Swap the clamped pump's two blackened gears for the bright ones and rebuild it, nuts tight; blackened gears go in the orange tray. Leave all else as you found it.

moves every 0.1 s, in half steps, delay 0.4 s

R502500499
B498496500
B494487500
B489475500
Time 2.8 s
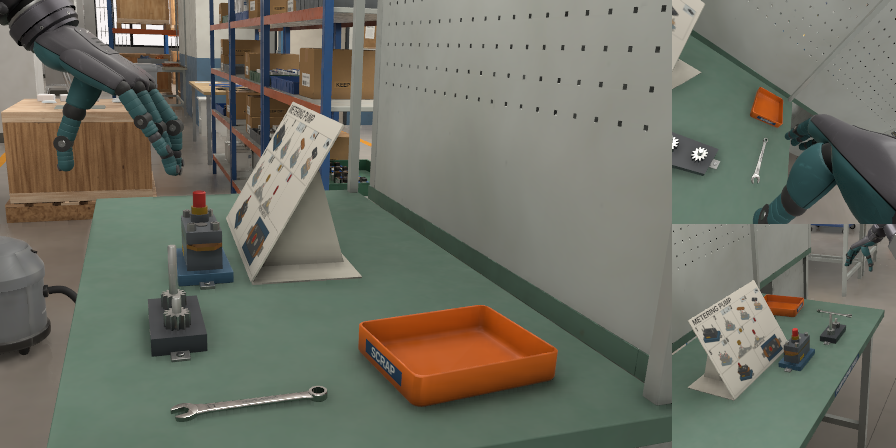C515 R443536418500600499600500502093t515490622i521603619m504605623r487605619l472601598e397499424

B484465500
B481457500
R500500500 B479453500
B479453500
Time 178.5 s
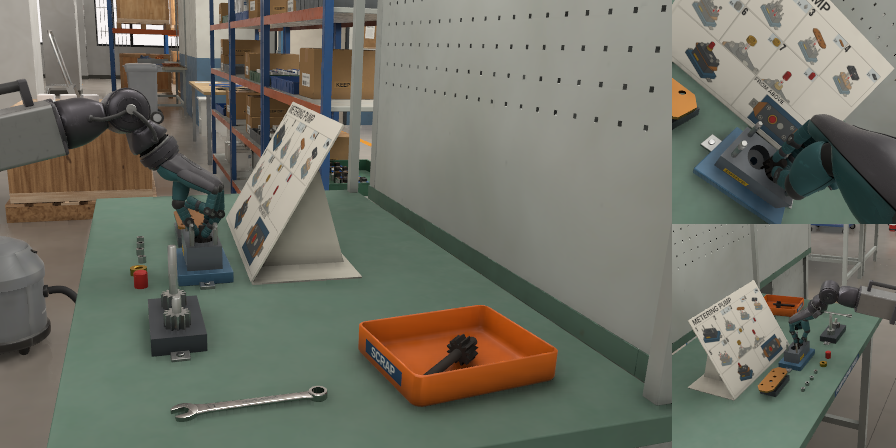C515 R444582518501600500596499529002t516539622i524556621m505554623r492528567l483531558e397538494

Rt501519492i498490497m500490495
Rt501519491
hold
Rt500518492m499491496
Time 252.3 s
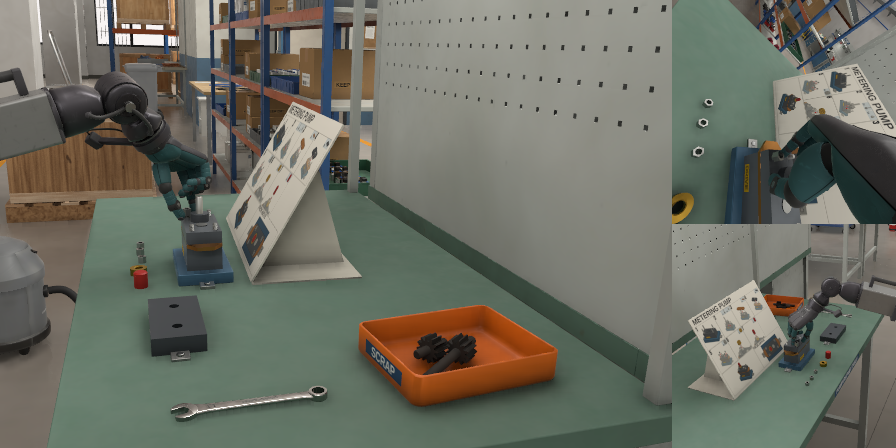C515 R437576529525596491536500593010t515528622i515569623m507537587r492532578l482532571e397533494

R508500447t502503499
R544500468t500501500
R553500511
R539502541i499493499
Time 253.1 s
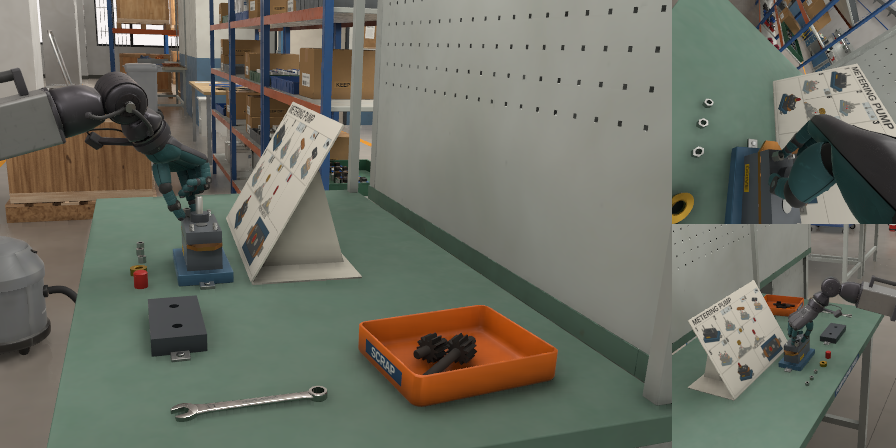C515 R437576529525596491536500593010t515529622i515569623m507537587r492532578l482532571e397533494

R508498447t502503499
R544500468
R553502511t500499500
R539502541i499493499
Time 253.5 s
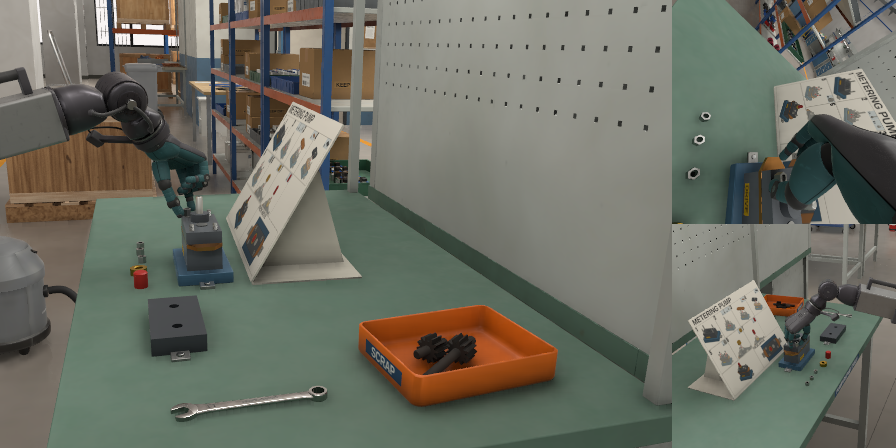C515 R434577535525596490536500593013t512523623i515566622m507537587r492532578l482532571e393533498

R496500548i500497500
R461498528i500499500
R452498486t502504500
R466498453t506508499
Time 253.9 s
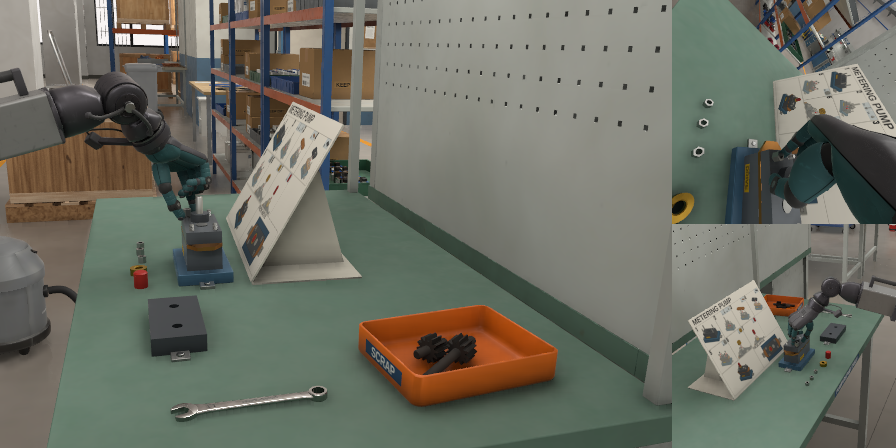C515 R437577529525596491536500593010t515529622i515569623m507537587r492532578l482532571e397533494

R508500447t502504500
R544500468t501501500
R553502511t500499500
R541502540
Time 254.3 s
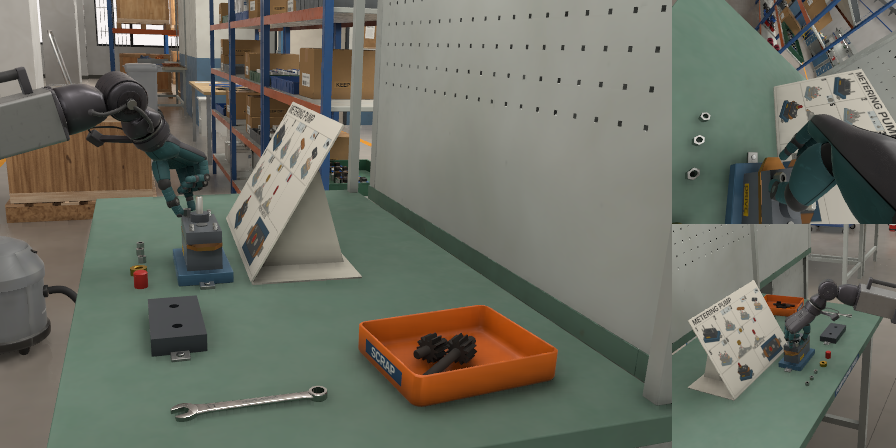C515 R433576534525596490536500593012t514525622i515567623m507537587r492532578l482532571e393533498

R496500548
R459498529t499501500
R452498486
R466500453t505508499
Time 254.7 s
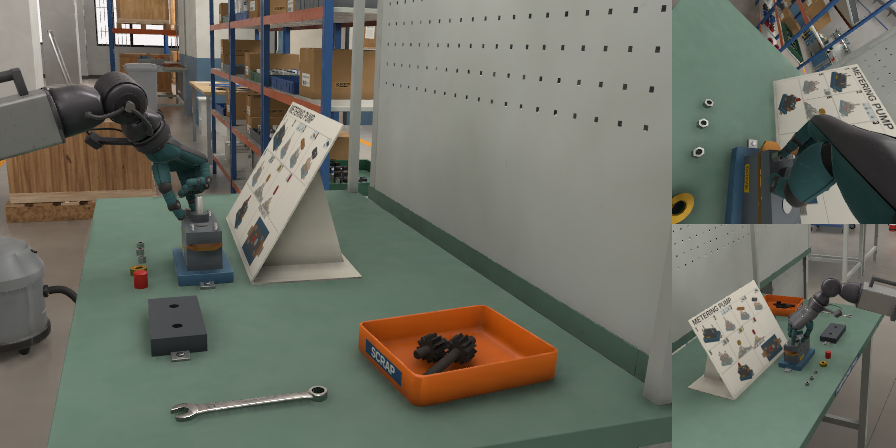C515 R436576528525596491536500593010t516529622i516571623m507537587r492532578l482532571e397533494

R508500447t502503499
R541500463t500501500
R542500480
hold
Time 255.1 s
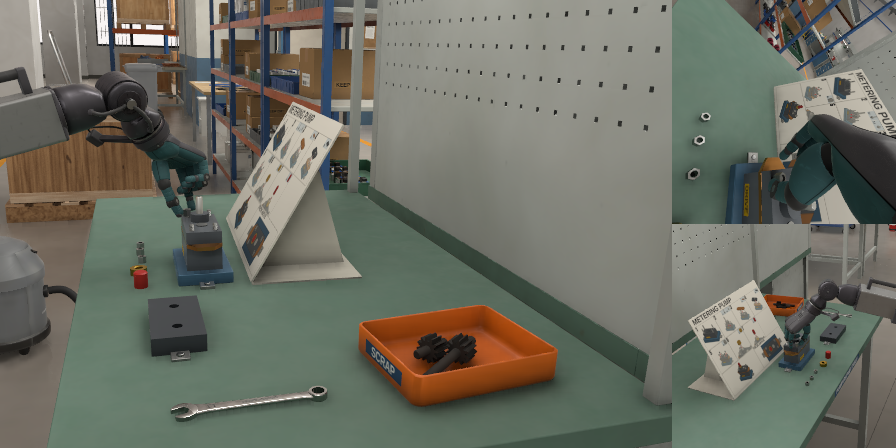C515 R434576535525596490536500593014t513523623i515567623m507537587r492532578l482532571e393533498

Rt500499500i500493499
hold
Ri500496500
R502500499
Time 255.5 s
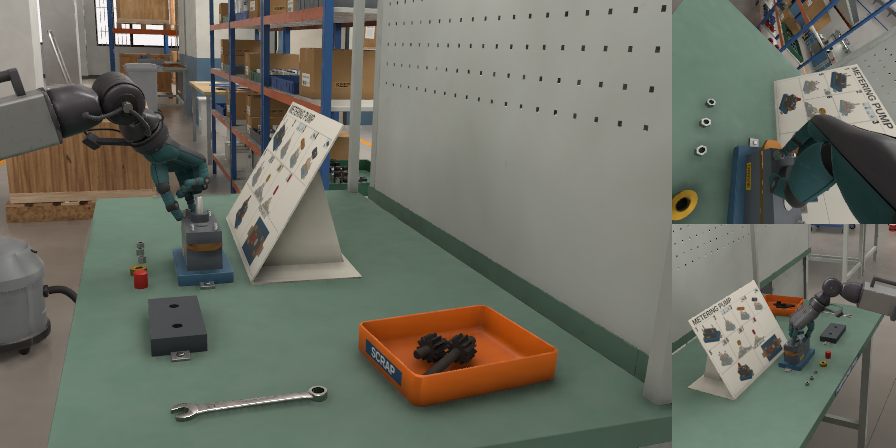C515 R435576527525596491536500593012t515529622i516574623m507537587r492532578l482532571e396533492

R507500514i500498500
R519500543
R508500555
R474500541i500502500
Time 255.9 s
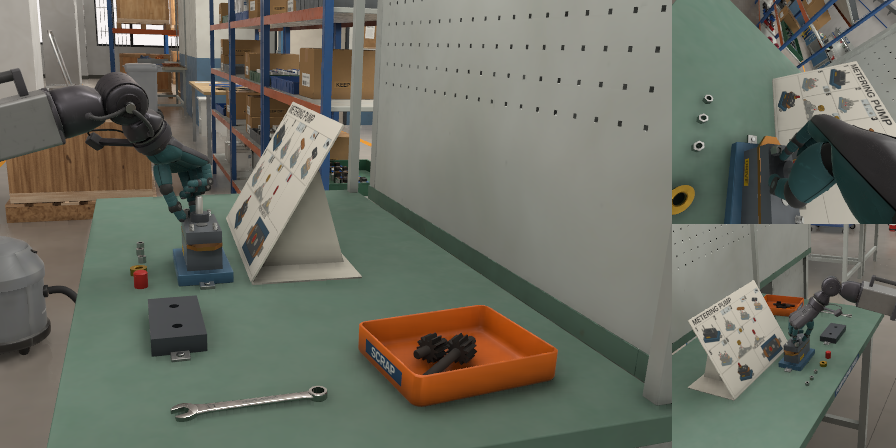C515 R437576526525596490536500593009t515528622i515567622m507537587r492532578l482532571e396533492

R453498505
R455498465t505508499
R488500446i500501500
R529500454t501502500
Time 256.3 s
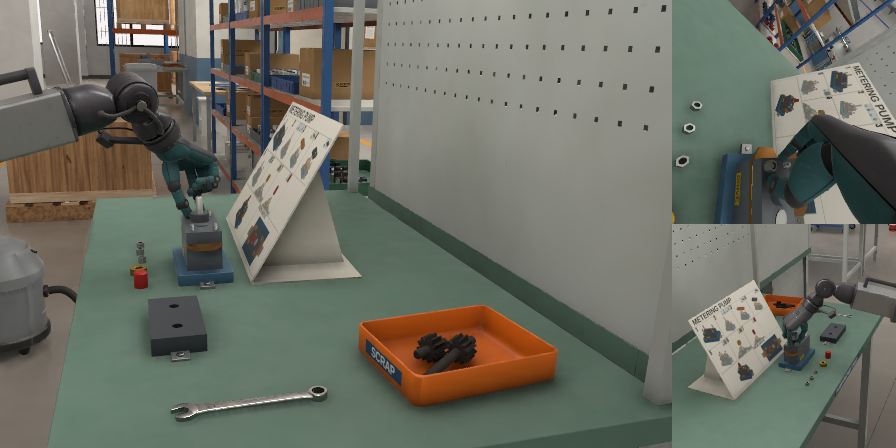C515 R439577532525596490536500593009t516527622i515565623m507537587r492532578l482532571e399533498

R551500490
R554502527
R519500547
R473498542t499500500
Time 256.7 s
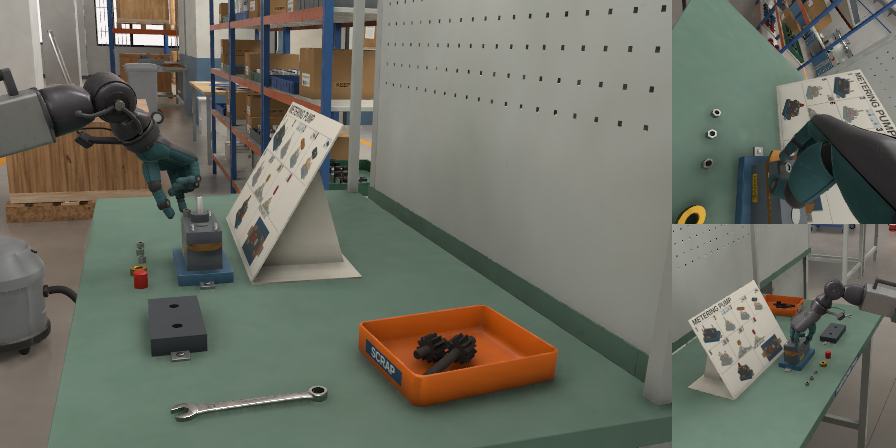C515 R431576530525596490536500593009t515528622i515566623m507537587r492532578l482532571e391534494

R452500508
R455500465t505506499
R486500447t504506498
R529500454t502501499
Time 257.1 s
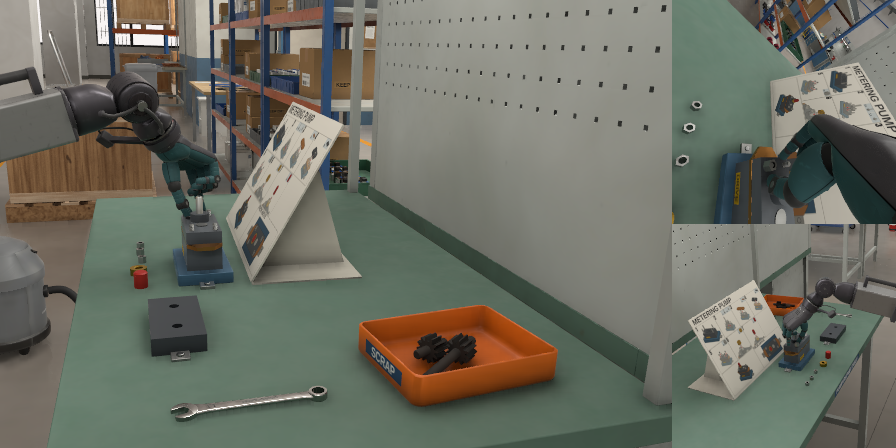C515 R439576534525596490536500593010t516527622i515567623m507537587r492532578l482532571e399533498

R551500490t501500500
R552500528t500499501
R518500548i499495500
R473500542i499499500
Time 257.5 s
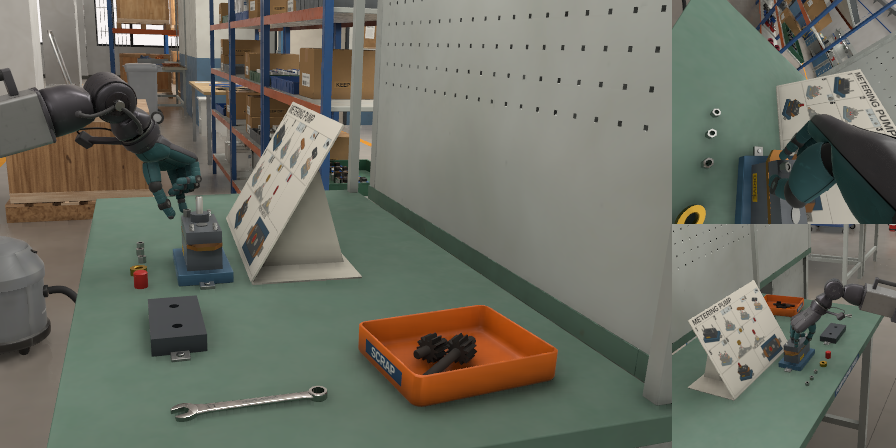C515 R431576530525596491536500593009t515528622i515567623m507537587r492532578l482532571e391534494

R452500508
R455498465t505507499
R486498447
R529500454t501502499
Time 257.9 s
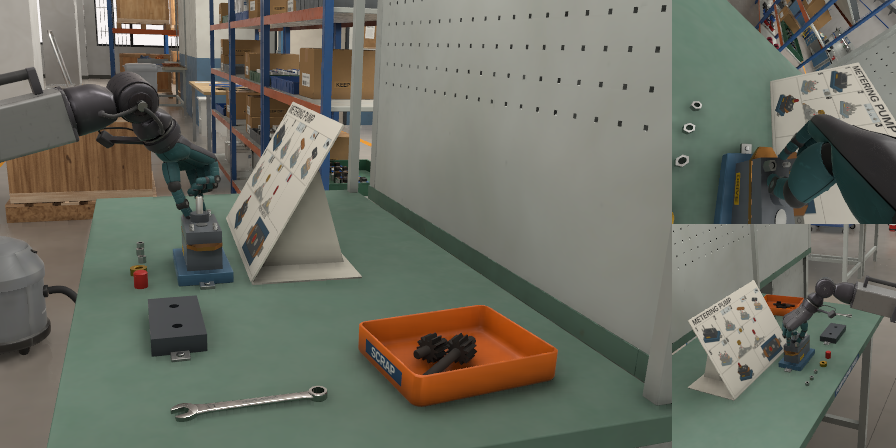C515 R439576533525596490536500593010t516527622i515567623m507537587r492532578l482532571e399533498

R551502490
R553502525t500499500
R517500547
R473498542i500499500
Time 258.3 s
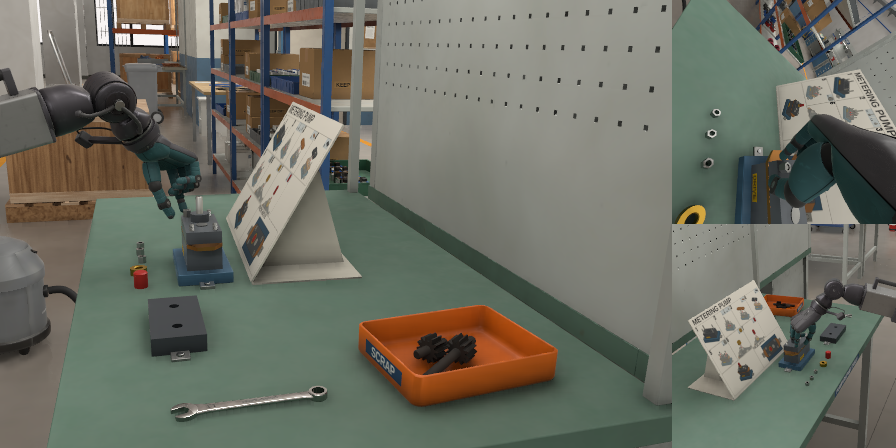C515 R431576531525596490536500593009t515528622i515567623m507537587r492532578l482532571e391534494

R453500509
R458500466t505507499
R488500446
R529498454t501502500
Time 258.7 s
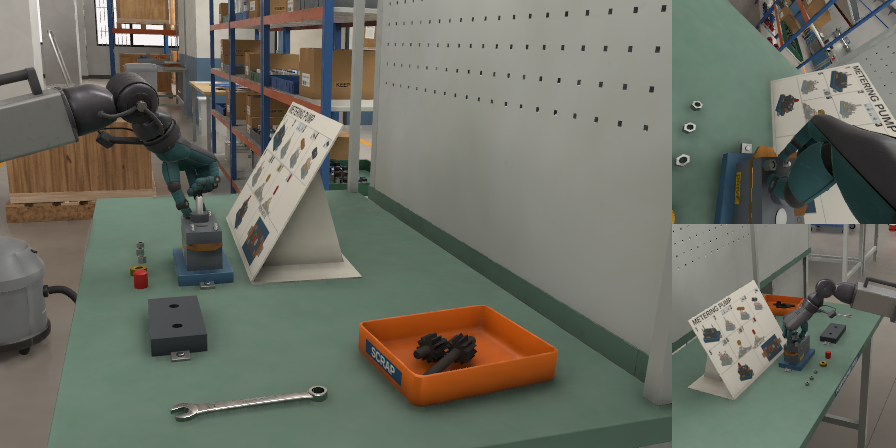C515 R439576533525596490536500593010t516527622i515567623m507537587r492532578l482532571e399533498

R550500488
R552502528t500499500
R518500548i500495500
R473498542i500499500
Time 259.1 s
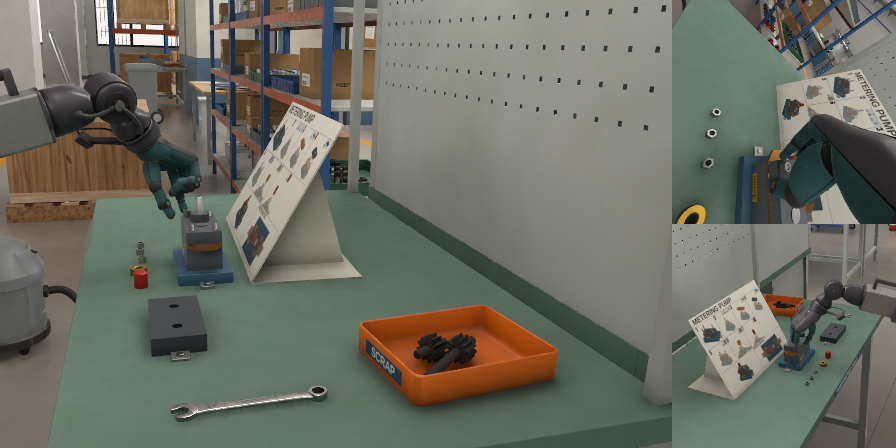C515 R431577531525596490536500593010t515528622i515567623m507537587r492532578l482532571e391534494

R454500507
R458500466t505507499
R486500447t503506499
R528500455t501502500
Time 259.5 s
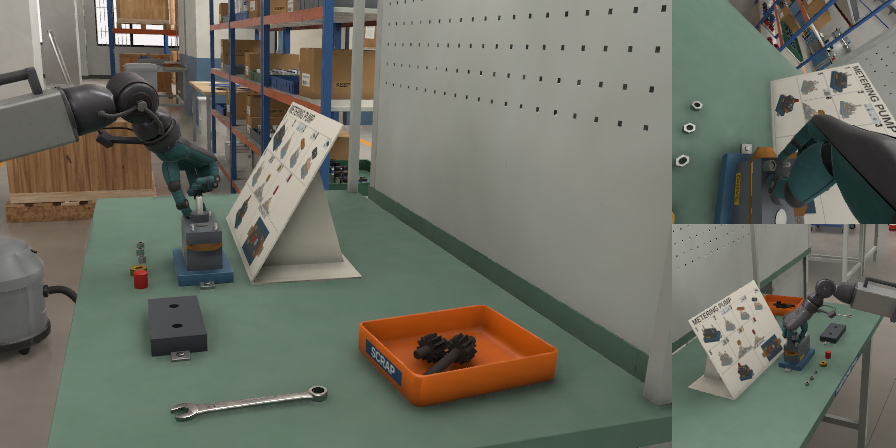C515 R439576532525596490536500593011t516527622i515567623m507537587r492532578l482532571e399533498

R551500490
R554500527t500499500
R521500546i499495499
R474500541i500499500
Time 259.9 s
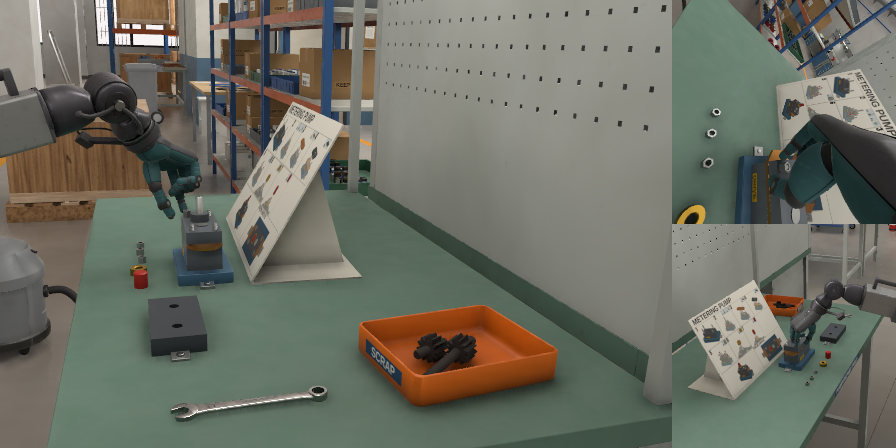C515 R431576531525596490536500593010t515527622i515567623m507537587r492532578l482532571e391534494

R452500508t499501500
R455498468t505507499
R486498447
R529500454t501502500
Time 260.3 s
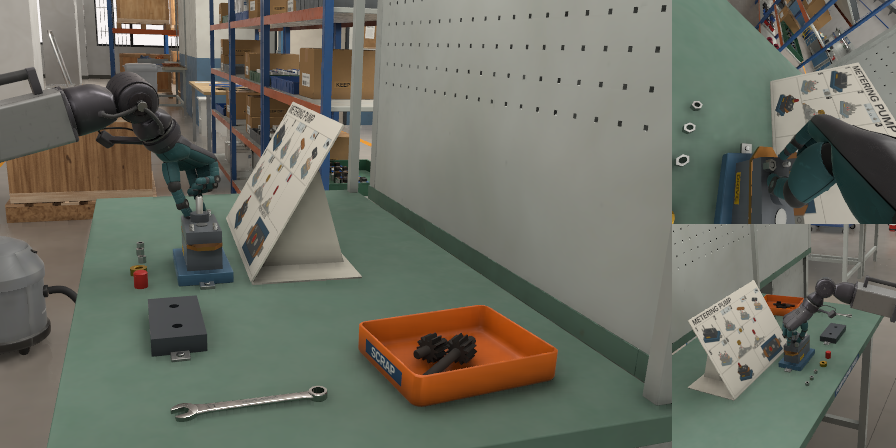C515 R439576533525596490536500593010t516527622i515567623m507537587r492532578l482532571e399533498

R551502490
R554502527t500499500i499498499
R521502546i499496499
R474498541
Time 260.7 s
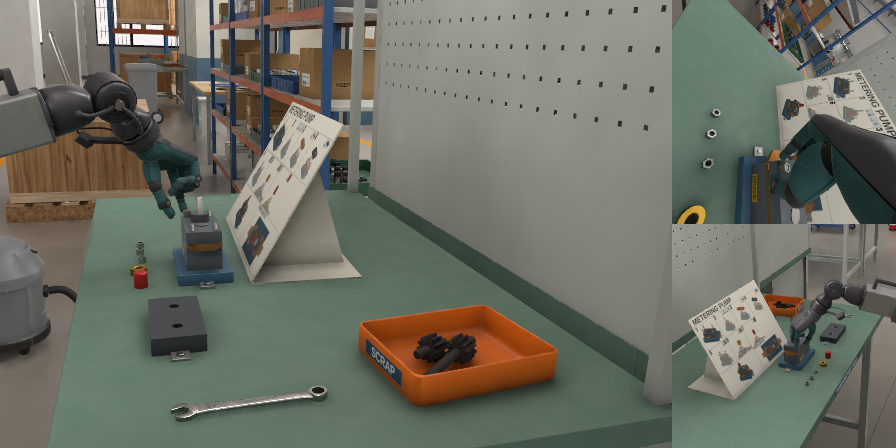C515 R431576530525596491536500593009t515528622i515567623m507537587r492532578l482532571e391533494

R452500508t499501500i499500500
R455498468
R486498447t504506499
R529500454t501502499
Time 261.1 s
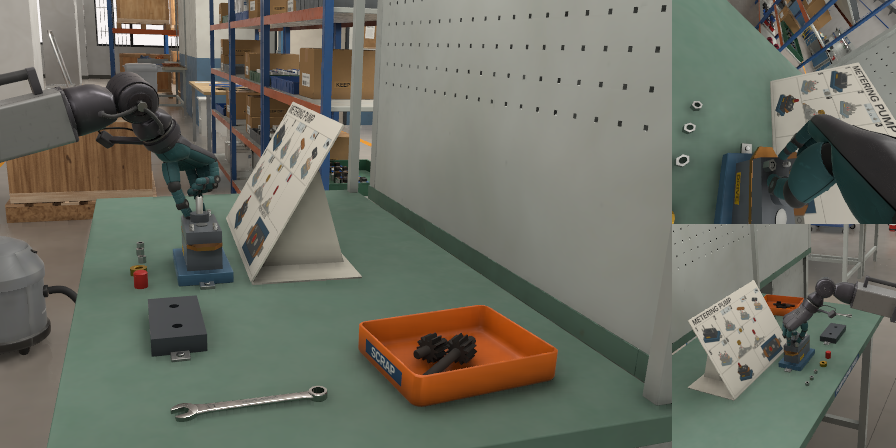C515 R439576533525596490536500593010t516527622i516567623m507537587r492532578l482532571e399533498

R550502488
R552502528t500499500
R518500548i500494500
R474498544i500499500
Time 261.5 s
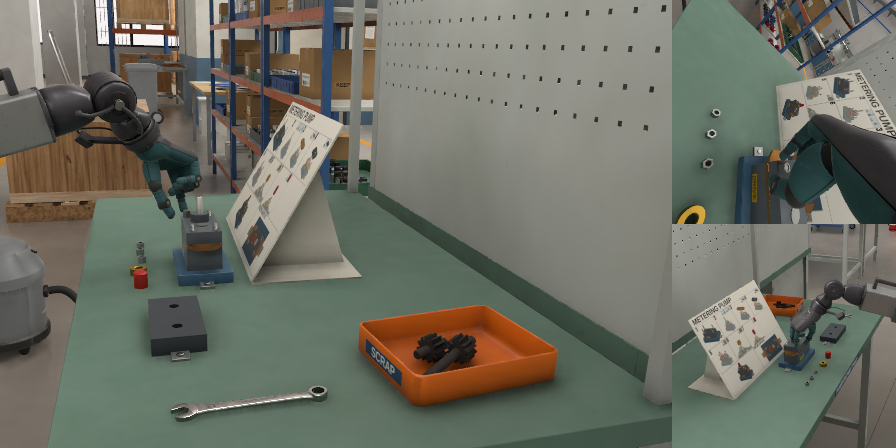C515 R431576531525596490536500593010t515527622i515567623m507537587r492532578l482532571e391533494

R459500522t499501500
R473498511t506506500
Rt505509499
R502500499t502504499
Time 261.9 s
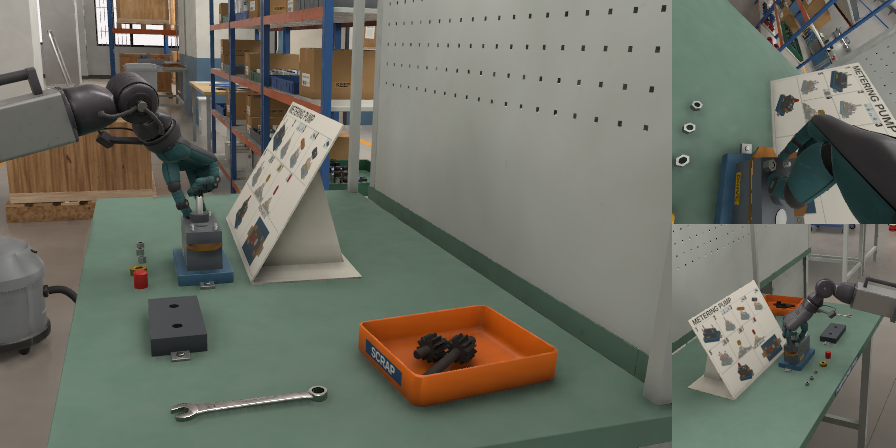C515 R439576533525596490536500593010t516527622i515567623m507537587r492532578l482532571e399533498

Rt500501500
Rt499499500
R499498496
R496496483
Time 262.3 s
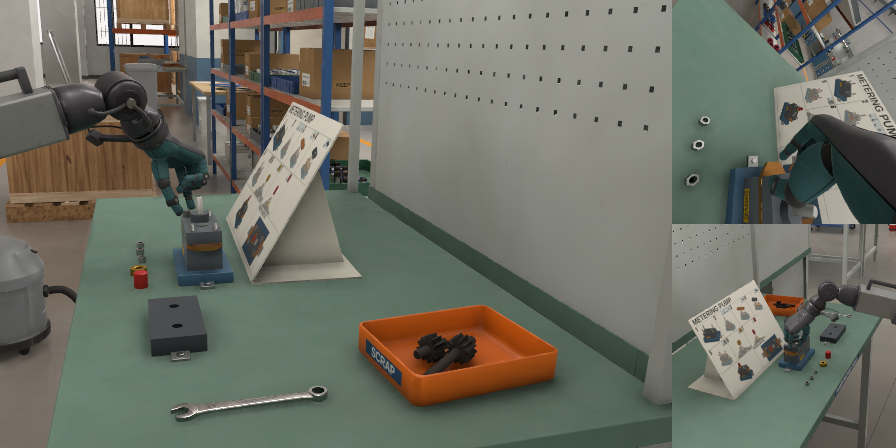C515 R433576537525596490536500593009t515528622i515567623m507537587r492532578l482532571e394533501

R491492472
R492484477
R493476493
R479466516501500504500
R457460536504500509500
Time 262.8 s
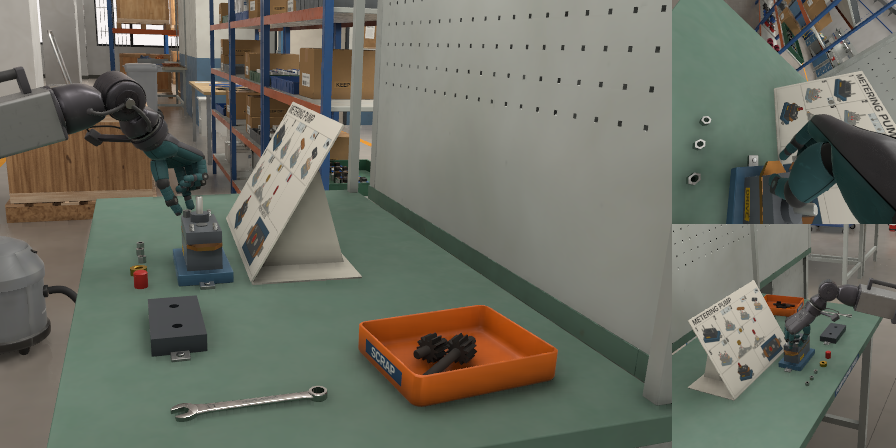C515 R433576536525596490536500593009t515528622i515567623m507537587r492532578l482532571e393533499

R437472549506500513500
R426496554507500517500
R430528549508500519500
R443558538509500521500
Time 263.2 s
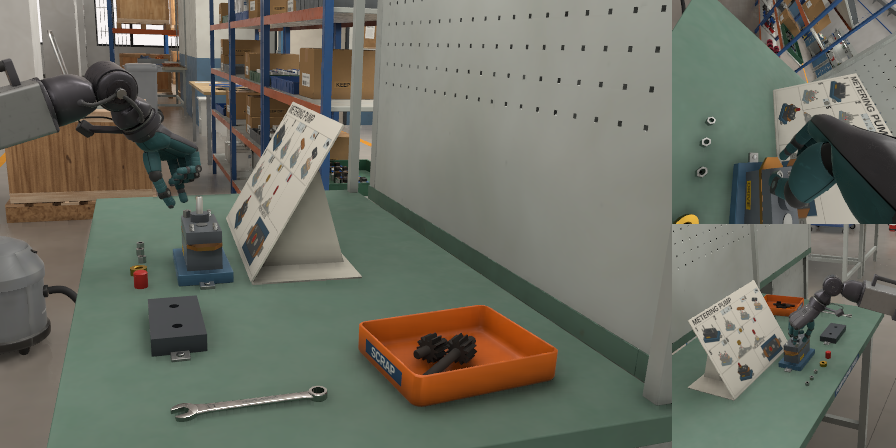C515 R431572533525596491536500593009t515528622i515567623m507537587r492532578l482532571e391529498

R466582520508500519500
R490592507506500516500
R500580500505500511500
R503554498504500507500
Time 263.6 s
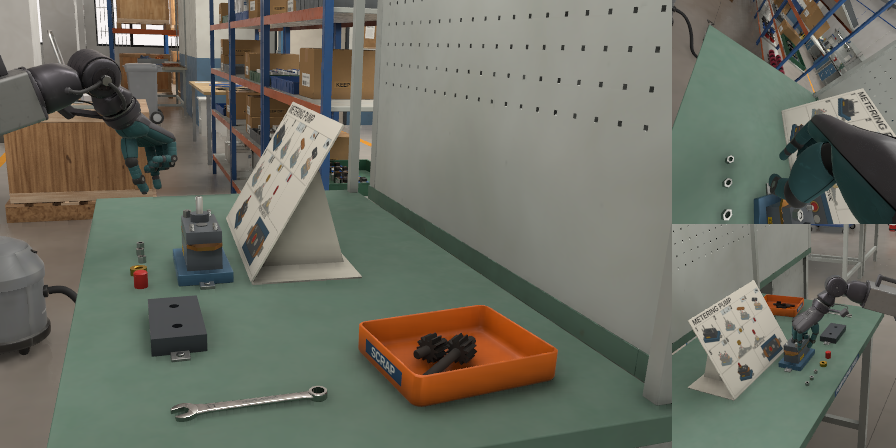C515 R415570546513599495537500593009t515528622i515567623m507537587r492532578l482532571e383528505

R502526496
hold
hold
hold
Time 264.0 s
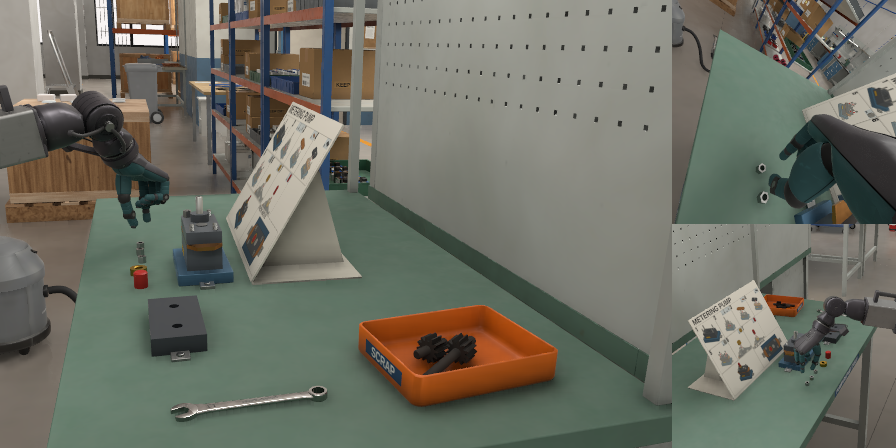C515 R409588549502600499537500593009t515528622i515567623m507537587r492532578l482532571e383542506

hold
R496514505
R492530510
R494534509
R498530501
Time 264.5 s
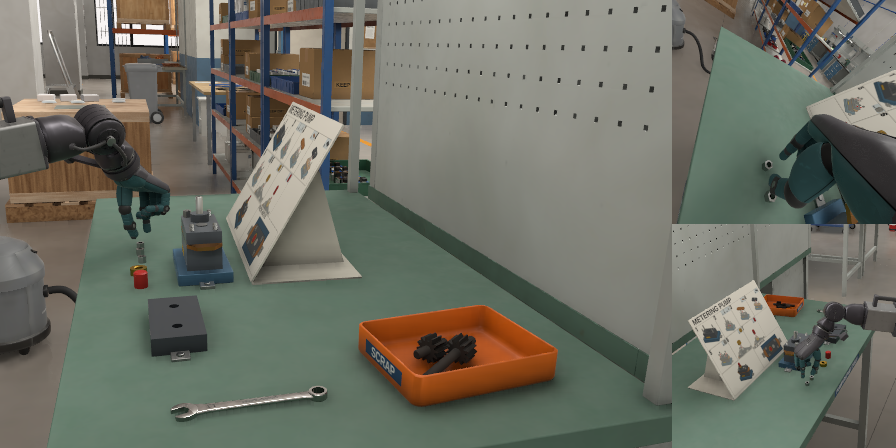C515 R409592549501600500537499593009t515528622i515567623m507537587r492532578l482532571e383545505

R502516499
hold
hold
hold
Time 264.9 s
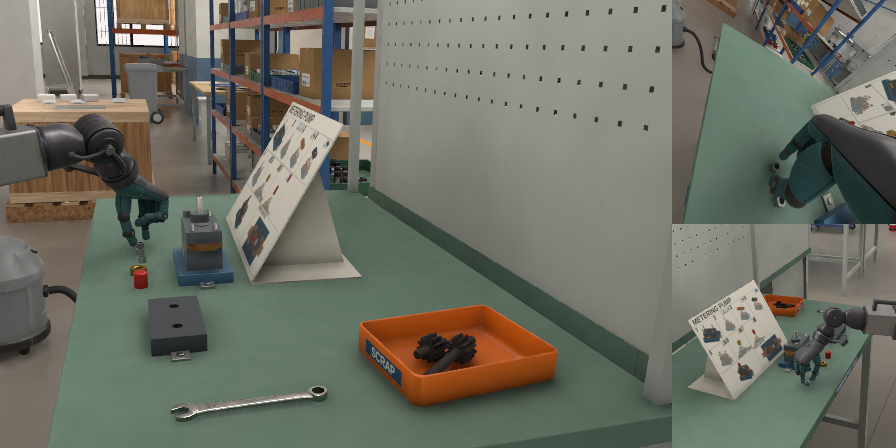C515 R408596550501600500537499593009t515528622i515567623m507537587r492532578l482532571e382549507

Rt500501500i500498500
Rt500505500i501494499
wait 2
Rt500505500i500501500
Ri499503501
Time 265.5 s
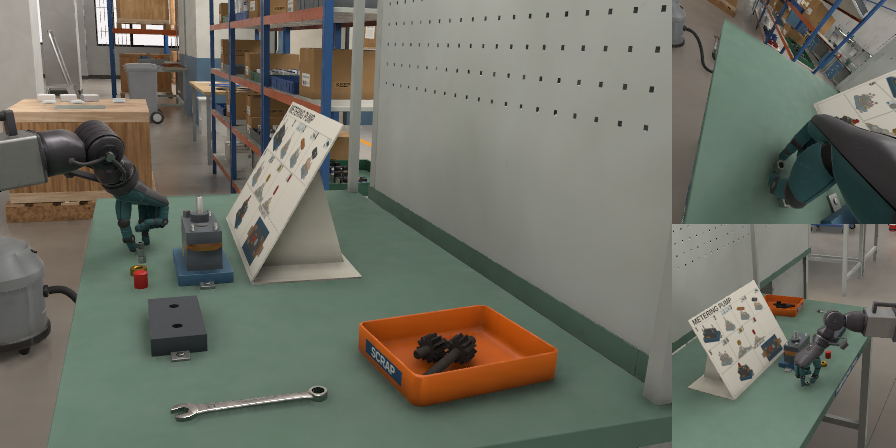C515 R408598551501600500537499593009t515528622i515567623m507537587r492532578l482532571e382551507

Rt500505500
R502502499t500505500
Rt500505500i500498500
Rt500505499i501496499
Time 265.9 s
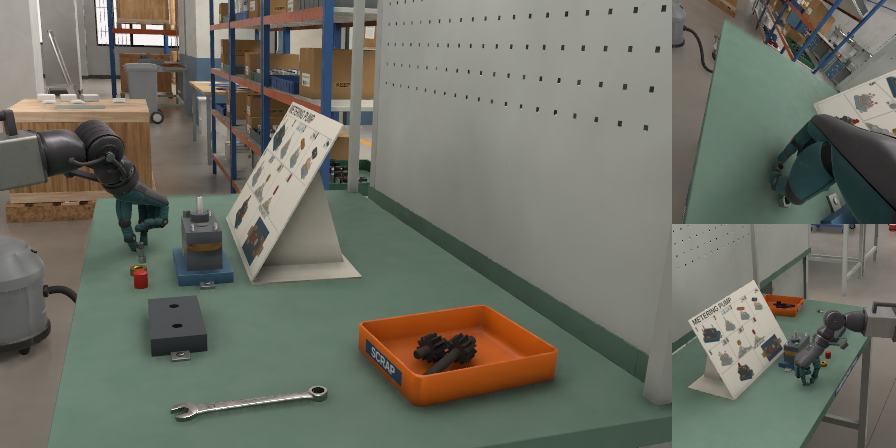C515 R408598551501600500537499593002t515533622i516562622m507537587r492532578l482532571e382551507

Rt500506499i501495499
Rt500502499i500501500
Rt501506498i500496500m500499499r500499498l500500499
Rt501511496i501491499m500498496r500499496l501500497
Rt502512495i502487497l502499496
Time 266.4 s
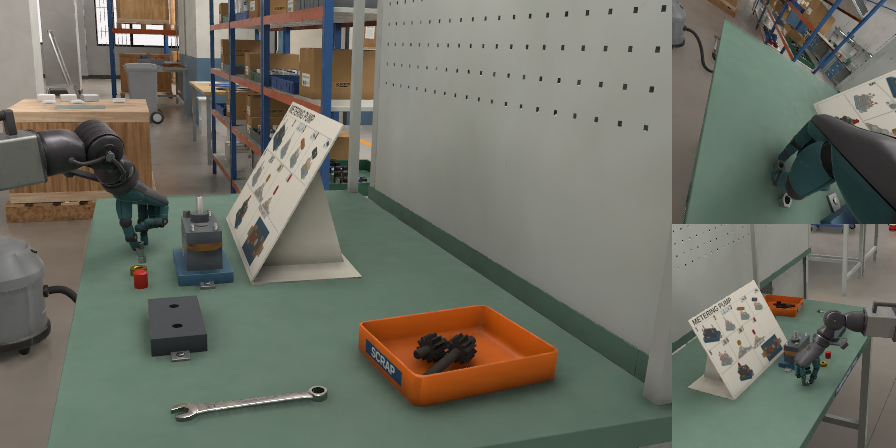C515 R408598551501600500537499593000t515536623i516563622m507537587r492532578l482532571e382551507

Rm500498496r500499496l502499496
Rt502513495m500498496r500499496l502499496
Rm500498496r500499496l501499496
Rm500499496r500499496l501499496
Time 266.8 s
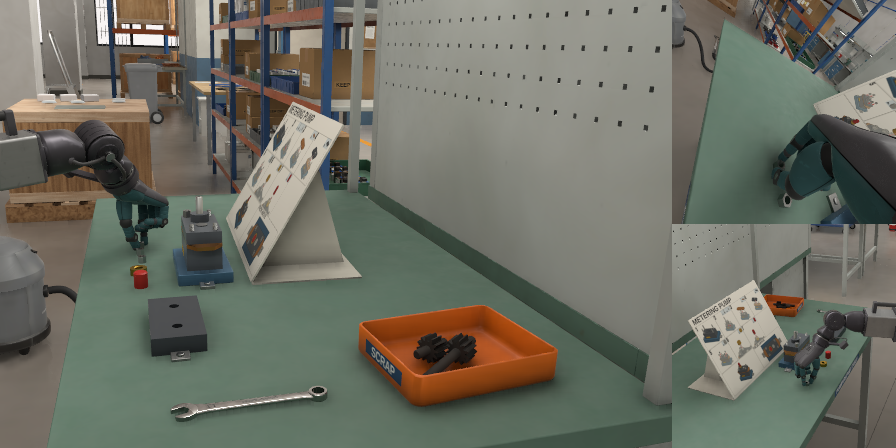C515 R408598551501600500537499593000t515538622i516562622m507536586r492531577l482532569e382551507

R502498499m500499496r500499496l501499496
R502478499m500499496r500499496l501500497
R501454497m500499496r500499496
R501424497m500499496r500499496l500501498
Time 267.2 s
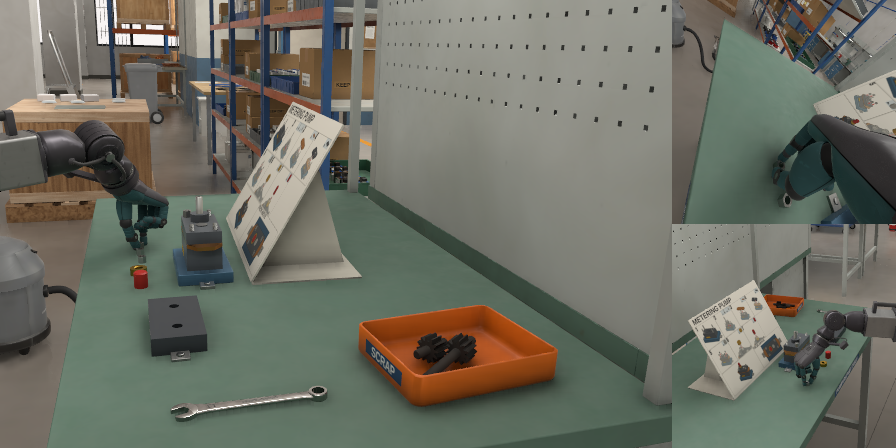C515 R408598551501600500537499593000t515538622i516561622m507534581r492530573l484530564e382551507

R503402498m500499496r500499496
R505394497i502488497m500499496r500500496l500501499
R513396491
R537412476m500500497l500501499
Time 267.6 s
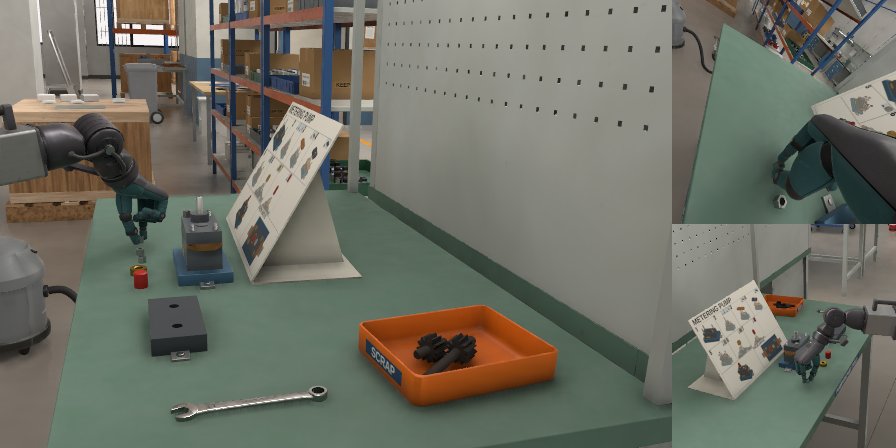C515 R408595551501600500537499593000t515538622i516561622m507533577r492529569l484530560e382547507

R563434458r499500497
R582464443
R590488433
R588500427498500501500
